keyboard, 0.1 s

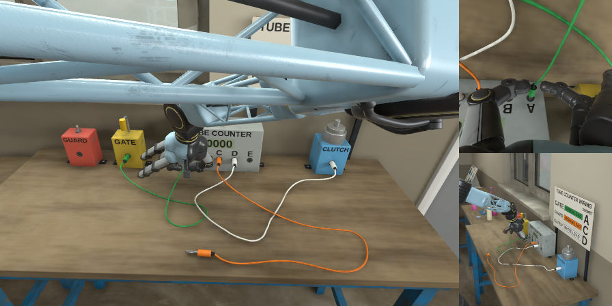R -118 495 672, -13 90 41, -99 -9 -12, 16, tips 0 -21 158, 30 123 158, 0 19 160, -30 123 158. Base. Camera 1342, 2 54 84, 100 -4 0

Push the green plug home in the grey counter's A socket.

> x1
